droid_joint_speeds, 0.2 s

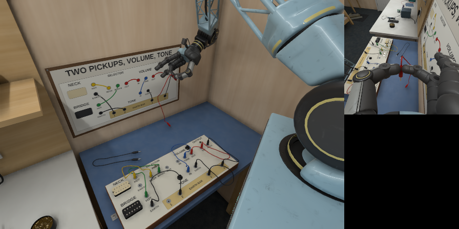R joints 28 55 -31 89 61 95 -67, 617 -341 361, 21 78 -59, 96 -26 0, 1, tips 0 -14 157, 30 93 177, 0 10 160, -30 92 177. Torso joints 776. Base. Camera 182 341 724, 44 -68 -59, -84 -55 2

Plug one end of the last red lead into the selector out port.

[-0.01, 0.03, 0.16, 0.47, 0.17, -0.23, -0.32, 1.00, 0.000, 0.020, -0.015, 0.000, 0.002, -0.007, 0.000, -0.025, -0.025, 0.000, 0.011, -0.007, -0.001, 0.000, 0.000, 0.00]
